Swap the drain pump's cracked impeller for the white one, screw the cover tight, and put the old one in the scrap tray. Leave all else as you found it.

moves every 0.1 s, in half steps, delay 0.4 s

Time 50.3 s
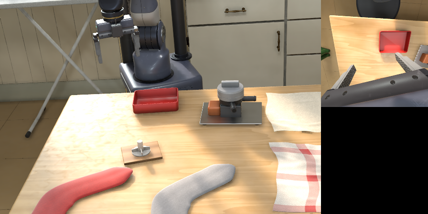C528 R453664641500600499597500525110e472588722

hold
R513500499500508500500
R533500493500518500500
R560500489500536500500
R583502482500556500500
R598502480500574500500
R604502479500586500500
R606502480500594500500
R604502479498600499500
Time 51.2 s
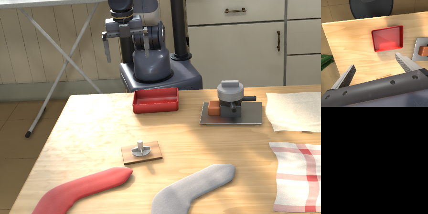C528 R463664639500600500600500504110e473588721

R604502479498602499500
R601502480498602499500
R600502478498600499500
R604502479499602497500
R604504479499600497500
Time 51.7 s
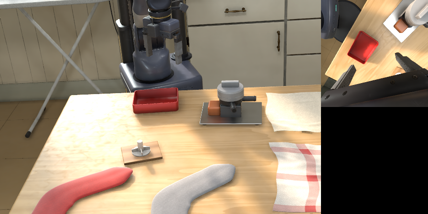C528 R492665633499600500568500427110e477589716

R604506479500596500500
R601512480500586500500
R593520481498572499500
R571524486498556499500
R549526491498536499500
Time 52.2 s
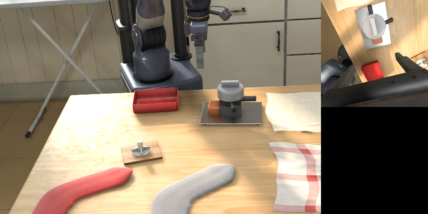C528 R520666627499600500480500402110e486592705

R525518495499520497500
hold
hold
hold
R499500502
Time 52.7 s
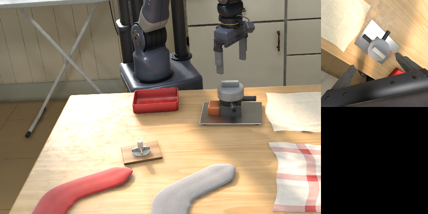C528 R541672623499600500433499426110e497598695

hold
hold
R496498502
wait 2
R497502498
R488516485500502500500
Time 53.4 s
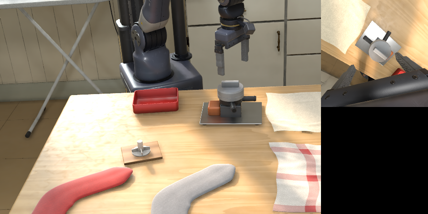C528 R541672623500600500431500427110e498599694

R479536474500504500500
R481566478500506500500
R491584492
R497574501
R499550502
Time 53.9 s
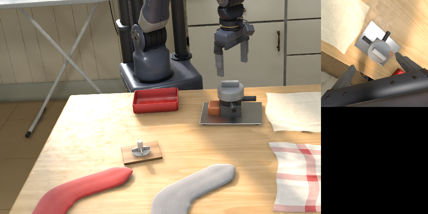C528 R540674622500600500431500428110e498599693

R499524502
hold
R497498501500502500500
R497498501500502500460
R497498501500500500460
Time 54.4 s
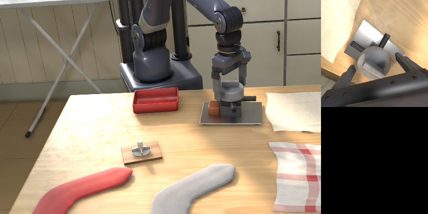C528 R538692619500600500429500430110e499603688

R499498502500500500460
R499498502500500500460
R499500502500500500460
R496498500498500499490
R497498501498496499490
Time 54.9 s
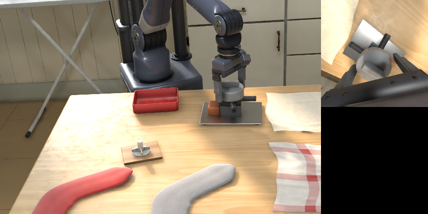C528 R538693619500600500428500430096e500603687

R497498501500482500490
R497498501500466500500
R496498500500444500500
R496498500500424500500
R496498500500406500500
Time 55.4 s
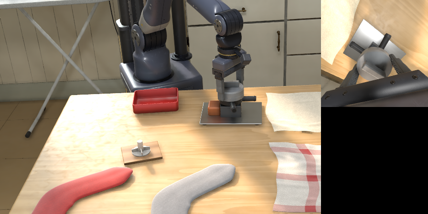C528 R538693619500600500429500430081e500603688

R496498500500396500500
R496498500501390498500
R496498500501390498500
R496498500501392498500
R496498500501390498500
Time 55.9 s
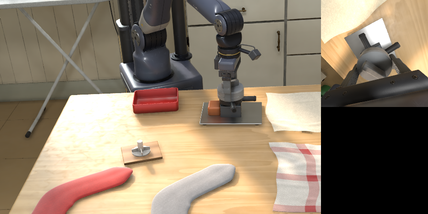C528 R538693619500600500479500402081e500603688

R496498500501388498500
R497498498503390499500
R497498498503390499500
R497498498503390499500
R497498498503390499500
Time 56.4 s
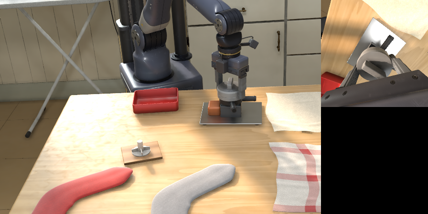C528 R538693619500600499574500433081e500603688

R497498498503390499500
R497498498503390499500
R498498499503390499500
R498498499503392499500
R498498499503390499500
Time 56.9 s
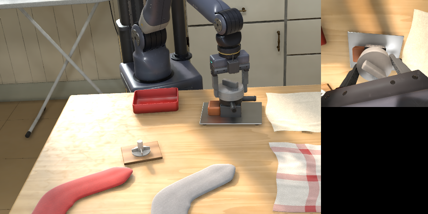C528 R538693619500600499595500530081e499603688

R498498499503390499500
R498498499503392499500
R498498499502390501500
R497498501502388501500
R497498501502390501500
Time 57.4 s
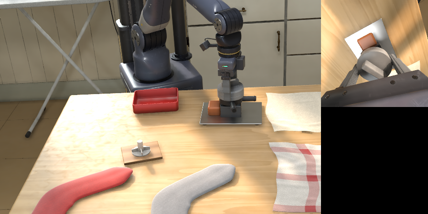C528 R538693619500600499522501597081e499602688

R497498501502390501500
R497498501502390501500
R497498501502394501500
R497498501502404501500
R497498501502420501514
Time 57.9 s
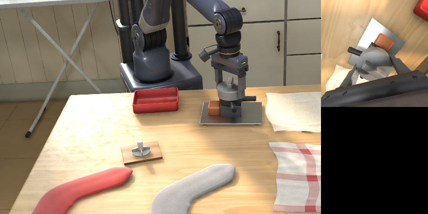C528 R538692619500600499428501569081e499602688

R497498501502454501510
R497498501502484501500
hold
hold
hold
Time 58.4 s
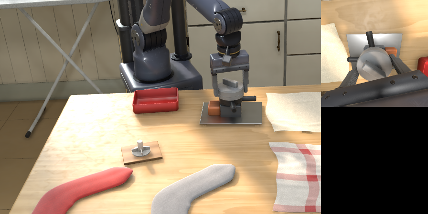C528 R538692619501600500402500482086e499602688

R499498502500534500500
R499498502499570502500
R499498502499592502500
R499500502498602499500
R497500501498608499500
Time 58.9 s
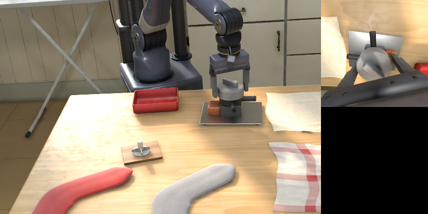C528 R538692619500600500402500478091e499603688

R497498501500610500500
R499498502500608500500
R499498502500608500500
R497498501500610500500
R497498501499610502500
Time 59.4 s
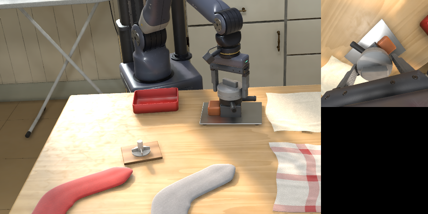C528 R538692619500600500424500565091e499603688

R499498502499610502500
R499498502500608500500
R497498501500608500500
R497500501500608500500
R499500502500610500500
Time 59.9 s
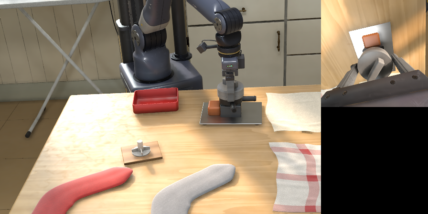C528 R538692619500600499518501598091e499603688

R499498502500608500500
R499498502500608500500
R499498502500608500500
R497498501499608502500
R497498501499610502500
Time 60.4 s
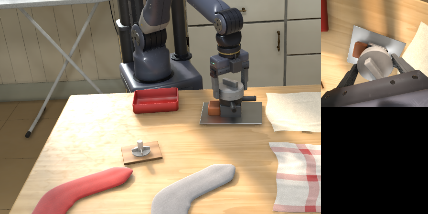C528 R538692619500600500594500533091e500603688

R499500502498610499500
R499500502498608499500
R497498501500608500500
R497498501500608500500
R499498502499596502500
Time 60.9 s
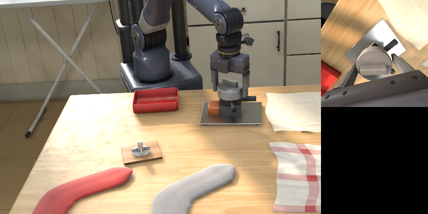C528 R538692619500600500577500436091e500603688

R499498502499580502500
R499498502500546500500
R497498501500514500500
hold
R499500502498500499460
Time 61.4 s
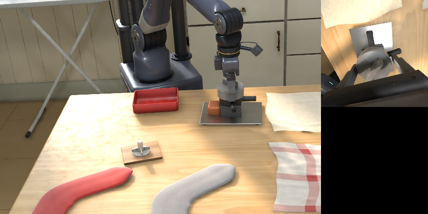C528 R538692619500600500490500401091e500603688

R499500502498500499460
R499498502500500500460
R498498499500500500490
R498498499500494500490
R498498499500466500490
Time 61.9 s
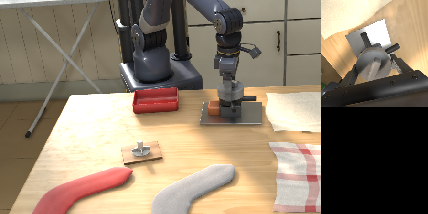C528 R538692619500600500476500403082e499603688

R498498499500432500500
R498496499500408500500
R498496499501396498500
R497496501501392498500
R497496501501390498500
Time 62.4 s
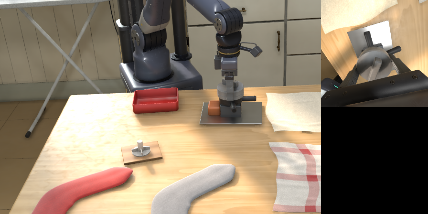C528 R538692619500600500494500400080e500603688

R497496501501390498500
R497496501503388499500
R497496501503390499500
R497496501503392499500
R497496501503392499500
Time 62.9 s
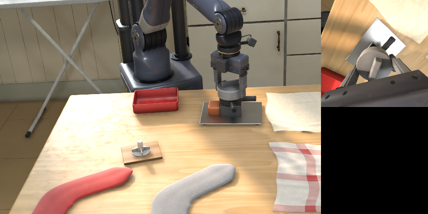C528 R538692619500600499580500440080e499602688

R497496501503392499500
R497496501502390501500
R497496501502390501500
R497496501502390501500
R496496500502390501500
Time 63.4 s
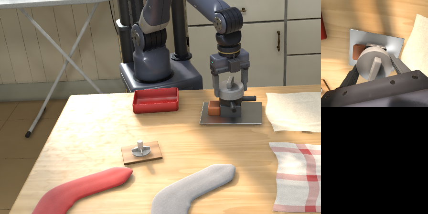C528 R538692619500600499592500539080e499602688

R496496500502390501500
R496496500502390501500
R496496500502392501500
R496496500502392501500
R496496500502390501500
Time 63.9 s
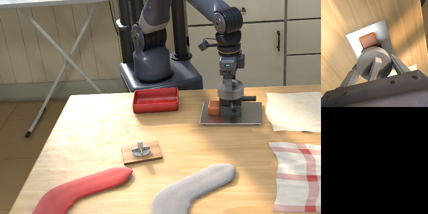C528 R538692619501600499512501599080e499602688

R496496500502390501500
R496496500502392501500
R496496500502394501500
R497496498500402500500
R497496498500418500514
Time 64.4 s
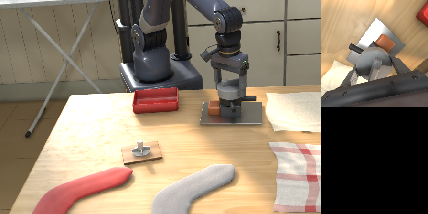C528 R538692619501600500420501560080e499602688

R497496498499452502511
R497498501
R499498502500498500500
hold
hold
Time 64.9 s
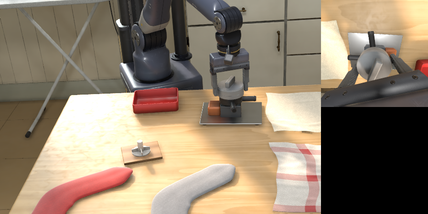C528 R538691619500600500402500478090e499602688

R498500503500534500500
R498500503500570500500
R499498502500592500500
R498498499500604500500
R497498501500610500500
R499498502500610500500
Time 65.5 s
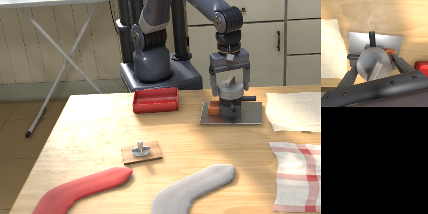C528 R538691619500600500401500485091e499602688

R499498502500608500500
R499500502499608502500
R497500501499610502500
R499498502500610500500
R497498501500610500500
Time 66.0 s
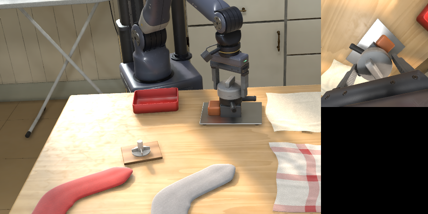C528 R538691619500600500432500573091e499602688

R497498501500608500500
R499498502500610500500
R499498502500610500500
R499498502500608500500
R497500501499610502500
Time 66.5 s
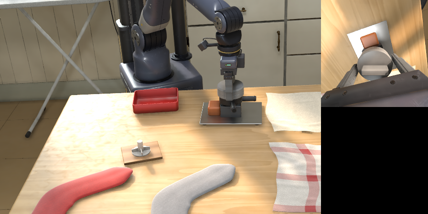C528 R538691619500600500528500596091e499602688

R497500501499610502500
R499498502500608500500
R499498502498608499500
R499498502498610499500
R498498503500610500500
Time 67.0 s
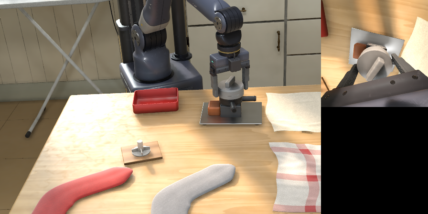C528 R538691619500600500597500524091e499603688

R497498501500608500500
R497498501500608500500
R499498502500606500500
R499498502499598502500
R497498501499580502500
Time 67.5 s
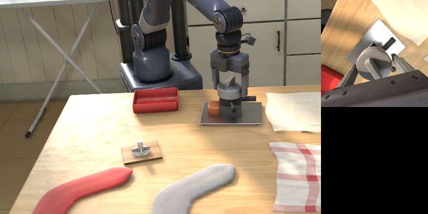C528 R538691619500600500569500428091e499602688

R497500501500548500500
hold
R499498502
R499498502500500500460
R499498502500500500460
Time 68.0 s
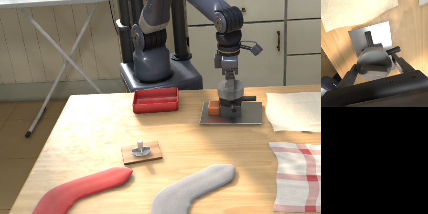C528 R538691619500600500483500401091e499602688

R499498502500500500460
R498498499498500499460
R498498499498494499490
R498498499498466499490
R498498499498434499490
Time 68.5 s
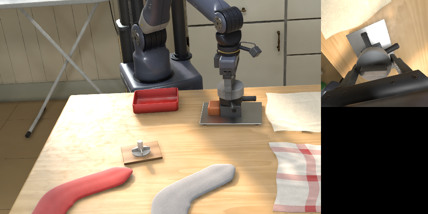C528 R538691619500600501476500403081e499603688

R498498499498408499500
R498498499499396497500
R498496499499390497500
R497496501501390498500
R497496501501390498500
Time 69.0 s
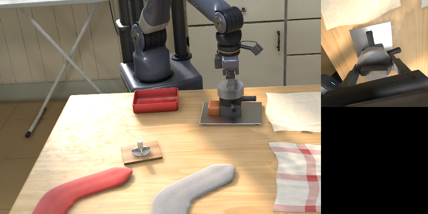C528 R538691619500600500502500400081e499603688

R497496501501392498500
R497496501501390498500
R497496501501390498500
R497496501501390498500
R497496501503390499500
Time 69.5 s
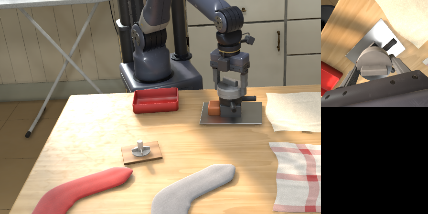C528 R538691619499600500586500449080e499602688

R497496501503390499500
R497494501503390499500
R497494501503392499500
R497494501503390499500
R497494501503390499500
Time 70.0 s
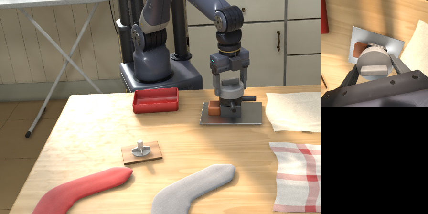C528 R538691619499600499587501549080e499602689

R496494500503390499500
R496494500504390500500
R496494500503392502500
R497494501502390501500
R497494501502388501500
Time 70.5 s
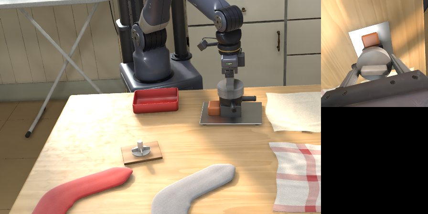C528 R538691619500600498502502600080e499602689

R496492500503392502500
R496492500503394502500
R496492500501402503500
R496492500501418503500
R497492498499454502500
